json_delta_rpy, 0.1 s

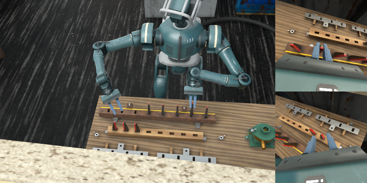R 561 -338 210, 55 46 -70, 64 -77 0, 36. L 452 102 162, 75 2 -66, 2 -100 0, 12. Base. Camera 1478 8 1589, -61 -14 -78, -14 99 -7

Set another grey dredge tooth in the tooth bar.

{"left": {"position": {"x": 0.2, "y": -0.1, "z": -8.1}, "grip": 0.00}}
